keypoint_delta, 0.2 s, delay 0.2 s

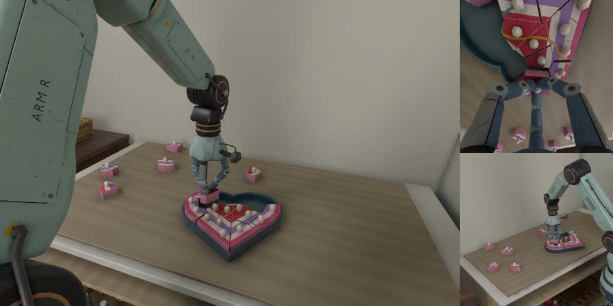R -51 359 595, -2 100 0, -95 -1 -31, 8, tips 0 -11 143, 11 6 144, -11 6 143. Base. Camera 452, 1 40 92, 100 -2 0

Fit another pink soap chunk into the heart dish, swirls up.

R498508500494500498509501501t500515491i477489484m523490484 B500500500
